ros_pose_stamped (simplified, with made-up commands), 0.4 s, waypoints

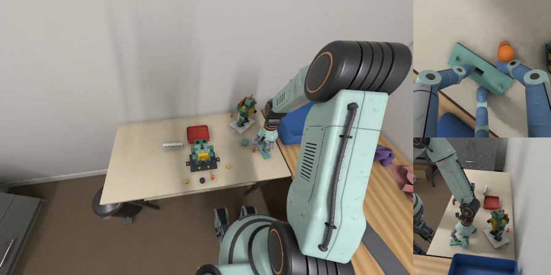R 381 -133 22, -23 -6 -97, 94 25 -24, 43, tips 0 -25 146, 29 16 149, -27 15 149. Base. Camera 42 206 705, 53 -3 -85, -6 -100 0
pose: {position: {x: 0.3809, y: -0.1334, z: 0.0217}, orientation: {x: -0.607, y: -0.786, z: 0.096, w: 0.074}}
gripper: {position: 0.0431}
thumb: {thumb_x: 0.0000, thumb_y: -0.0246, thumb_z: 0.1465}
index: {index_x: 0.0287, index_y: 0.0162, index_z: 0.1490}
middle: {middle_x: -0.0271, middle_y: 0.0153, middle_z: 0.1492}
base: {forward: 0.0000, left: 0.0000, turn_left: 0.000}

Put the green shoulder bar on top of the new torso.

pose: {position: {x: 0.3761, y: -0.1413, z: 0.0210}, orientation: {x: -0.607, y: -0.786, z: 0.096, w: 0.074}}
gripper: {position: 0.0377}
thumb: {thumb_x: 0.0000, thumb_y: -0.0251, thumb_z: 0.1464}
index: {index_x: 0.0247, index_y: 0.0163, index_z: 0.1500}
middle: {middle_x: -0.0231, middle_y: 0.0143, middle_z: 0.1502}
